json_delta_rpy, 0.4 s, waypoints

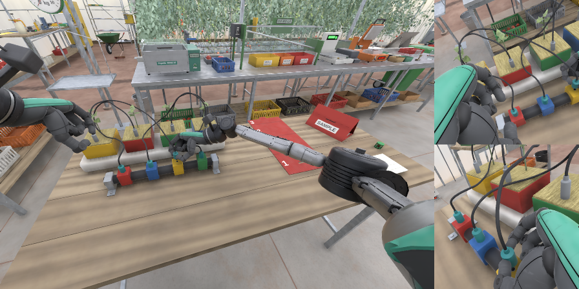R 558 -3 944, -35 69 -63, 86 50 7, 5, tips 17 33 106, 18 59 109, 6 46 62, -10 44 55, -22 42 50. L 483 163 1112, 1 -34 -94, -100 -1 -1, 18, tips 17 -24 107, 17 -69 108, 6 -44 74, -10 -40 66, -21 -39 59. Base. Head -16 35. Camera 121 -24 1351, 74 -23 -64, -28 -96 2

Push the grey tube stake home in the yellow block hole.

{"right": {"position": {"x": 0.4, "y": -0.2, "z": -9.4}, "rotation": {"roll": 0.2, "pitch": 0.0, "yaw": 0.0}, "grip": 0.00, "thumb": {"thumb_x": 0.8, "thumb_y": 9.1, "thumb_z": -4.3}, "index": {"index_x": 1.0, "index_y": -10.5, "index_z": -5.5}, "middle": {"middle_x": 0.0, "middle_y": 0.0, "middle_z": -0.1}, "ring": {"ring_x": -0.1, "ring_y": 0.2, "ring_z": -0.3}, "little": {"little_x": 0.3, "little_y": 0.0, "little_z": 0.2}}, "left": {"position": {"x": 0.1, "y": -0.1, "z": 0.0}, "thumb": {"thumb_x": -0.1, "thumb_y": 0.2, "thumb_z": 0.0}, "index": {"index_x": -0.8, "index_y": 0.2, "index_z": -0.1}, "middle": {"middle_x": 0.0, "middle_y": 0.0, "middle_z": 0.1}, "ring": {"ring_x": -0.1, "ring_y": 0.7, "ring_z": -0.6}, "little": {"little_x": 0.3, "little_y": 0.0, "little_z": 0.0}}, "base": {"forward": 0.1, "left": -0.1, "turn_left": 0.0}}
